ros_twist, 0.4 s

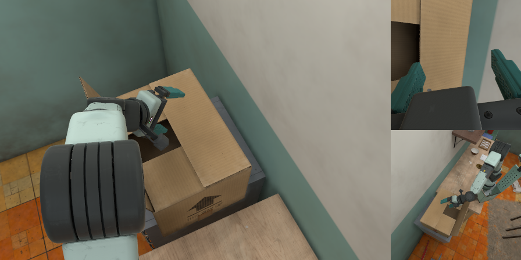R 531 126 1196, 66 -24 -71, 67 -24 70, 94. Camera 107 -134 1910, 47 21 -85, 36 -93 -3

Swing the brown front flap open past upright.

twist: {linear: {x: 0.039, y: 0.093, z: -0.062}, angular: {x: -0.36, y: 0.19, z: 0.99}}
gripper: {position: 0.094}
